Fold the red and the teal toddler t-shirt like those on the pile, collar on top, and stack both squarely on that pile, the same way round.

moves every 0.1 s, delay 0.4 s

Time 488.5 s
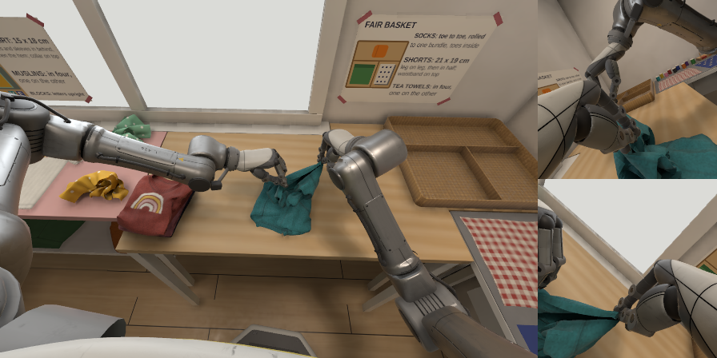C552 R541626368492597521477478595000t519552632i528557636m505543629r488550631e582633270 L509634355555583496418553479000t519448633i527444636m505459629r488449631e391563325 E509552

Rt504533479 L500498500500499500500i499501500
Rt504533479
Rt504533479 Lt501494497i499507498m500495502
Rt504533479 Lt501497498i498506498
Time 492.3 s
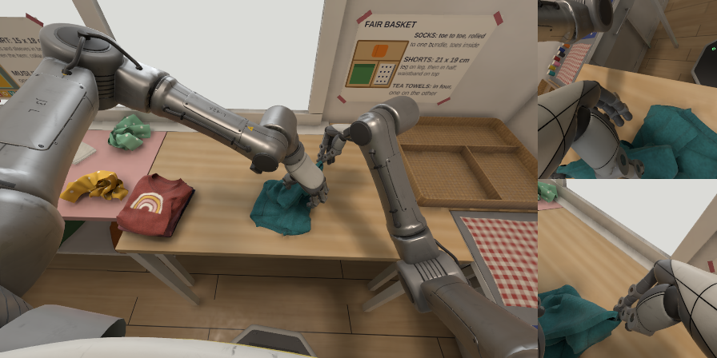C552 R541626368477596484469509595000t519554631i529557637m505543629r488550631e583624284 L522637345492597525416480551060t512487634i525411635m507412635r488411632e426546342 E509552

Rt504530480 L498511501
Rt504530481 L498509501
Rt504530481 L498508501
Rt504530481 L498507501
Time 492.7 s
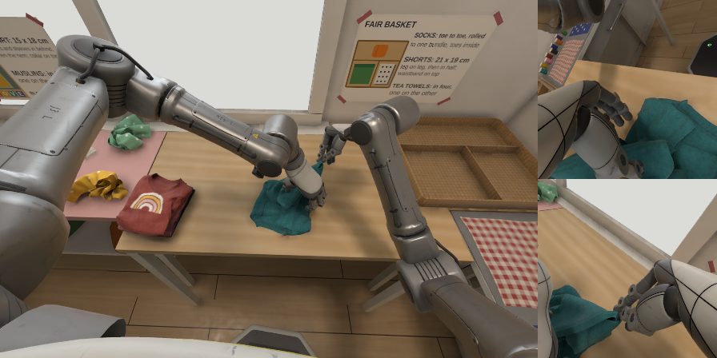C552 R541626368477596484469508595000t519554631i529557637m505543629r488550631e583624283 L522644347491596525417479552060t512487634i525411635m507412635r488411632e429550342 E509552

Rt504530480 L498504500
Rt504530480 L498502499
Rt504530480
Rt504530481
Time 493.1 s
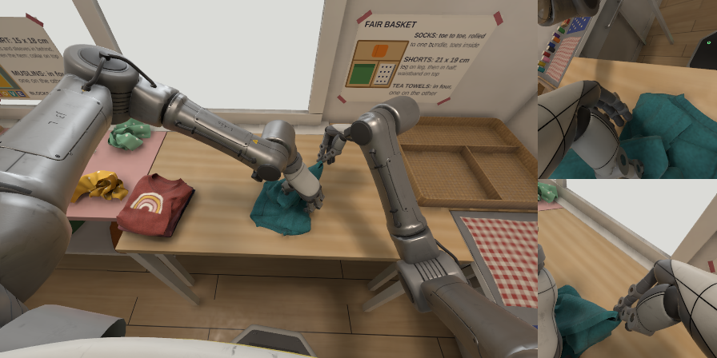C552 R541626368477596484469508595000t519554631i529557637m505543629r488550631e583624283 L521648348492596525417479552060t512487634i525411635m507412635r488411632e429553342 E509552

Rt504530481 L500499499
Rt504530481
Rt504530480
Rt504530480
Rt504530480 L499499500
Rt504530481
Rt504530481 L499499499
Rt504530481
Rt504530480
